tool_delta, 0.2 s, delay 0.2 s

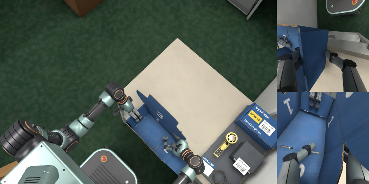R 156 1388 176, -49 56 67, 59 -36 72, 39, tips 0 -28 145, 12 28 146, -12 28 147. L -22 1388 280, 38 86 -33, -60 50 63, 39, tips 0 14 145, 12 -41 146, -12 -42 146. Base. Camera 2234, 0 96 28, 100 0 0

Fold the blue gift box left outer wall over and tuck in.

R493498505499498499503t500495501i500496499m500500500 L499501501500500500492t500494500i500504500m500504500 B500500500
